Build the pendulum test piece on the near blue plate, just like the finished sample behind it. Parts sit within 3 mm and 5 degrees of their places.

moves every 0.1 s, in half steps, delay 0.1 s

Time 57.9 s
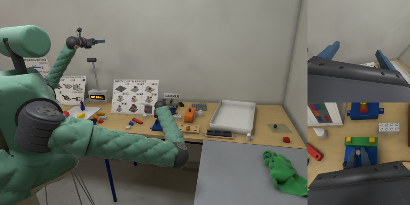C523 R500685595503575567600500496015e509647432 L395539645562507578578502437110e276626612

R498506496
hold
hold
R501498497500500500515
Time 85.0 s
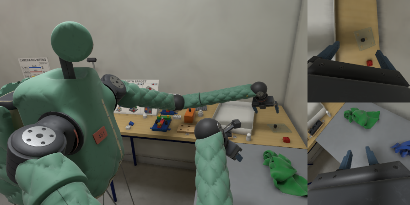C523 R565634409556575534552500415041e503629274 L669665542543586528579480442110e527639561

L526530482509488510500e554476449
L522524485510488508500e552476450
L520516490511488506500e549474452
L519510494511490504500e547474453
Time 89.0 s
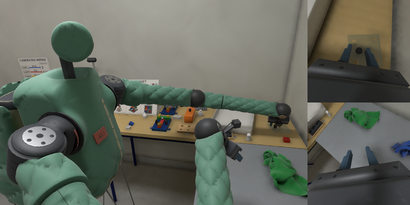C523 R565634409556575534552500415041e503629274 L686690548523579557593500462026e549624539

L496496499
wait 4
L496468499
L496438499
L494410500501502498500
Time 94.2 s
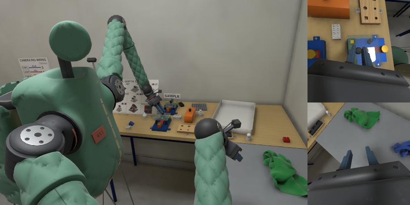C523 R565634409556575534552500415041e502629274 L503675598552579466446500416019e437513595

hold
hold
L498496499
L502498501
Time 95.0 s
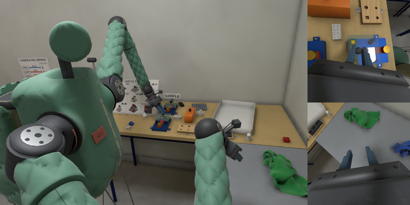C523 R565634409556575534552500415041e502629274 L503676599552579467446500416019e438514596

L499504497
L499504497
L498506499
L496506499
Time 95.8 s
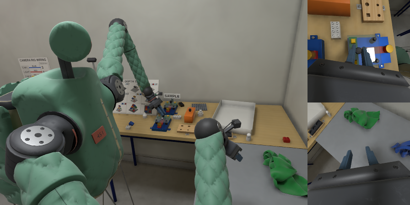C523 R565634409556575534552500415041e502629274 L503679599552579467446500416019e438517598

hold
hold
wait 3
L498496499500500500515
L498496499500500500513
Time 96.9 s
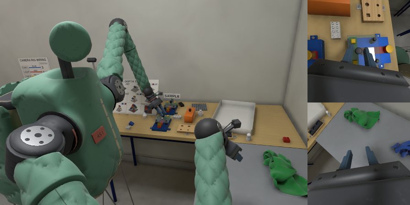C523 R565634409556575534552500415041e502629274 L504679598552579466446500416032e438516597

L482450504
L473432505
L463424504e491440461
L452430498
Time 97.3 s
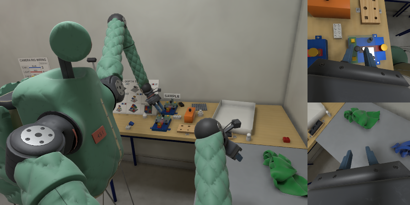C523 R565634409556575534552500415041e502629274 L499668600552579467446500416032e436504590

L445440493
L443448492
L448454492
L460466492
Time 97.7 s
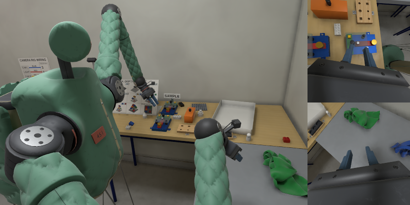C523 R565634409556575534552500415041e503629274 L488656598552579467446500416032e432493581

L472476494
L486488497
hold
hold
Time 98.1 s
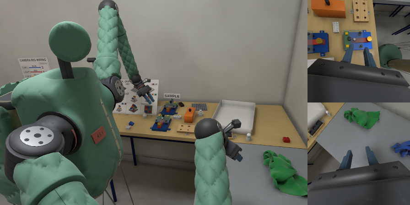C523 R565634409556575534552500415041e503629274 L484652598552579467446500416032e431491579

hold
L497496497
hold
L497496497
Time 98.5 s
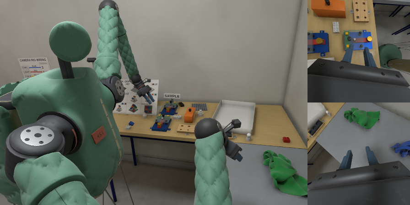C523 R565634409556575534552500415041e503629274 L484652598552579466446500416032e431490579

hold
hold
hold
hold
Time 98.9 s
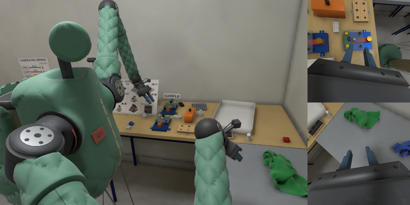C523 R565634409556575534552500415041e503629274 L484652598552579466446500416032e431490579

hold
hold
hold
hold
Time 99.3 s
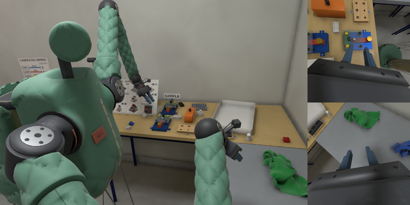C523 R565634409556575534552500415041e503629274 L484652598552579466446500416032e431490579

done
